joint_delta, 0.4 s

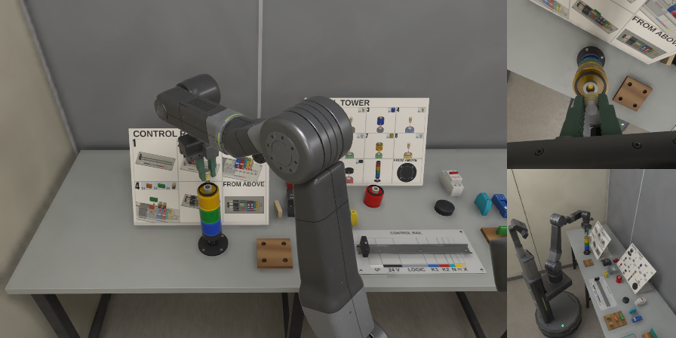R joints -16 28 69 0 83 11, 566 81 278, -1 0 -100, 10 -100 0, 17. Torso joints 375. Base. Camera -155 313 918, 69 -35 -64, -45 -89 0

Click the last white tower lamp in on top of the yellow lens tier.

R498506507500485491494 B500500500
